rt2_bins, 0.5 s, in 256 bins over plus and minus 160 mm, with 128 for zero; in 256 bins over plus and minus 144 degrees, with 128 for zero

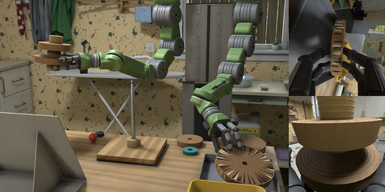R 588 -566 1198, 59 -81 5, -81 -59 0, 126, tips 18 -99 131, 18 103 128, -18 33 150, -18 -31 150. L 764 147 946, 74 47 -48, 41 25 88, 18, tips 19 18 146, 18 -16 145, -18 -16 145, -18 18 146. Base. Camera 1856 138 1391, -94 -25 -24, -25 97 -2

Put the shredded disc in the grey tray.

0 128 128 128 128 128 128 0 128 128 128 128 128 128 128 128 128 128 128 128 128 128 116 128 128 128 249 128 128 128 128 128 128 128 128 128 128 128 128 128 128 128
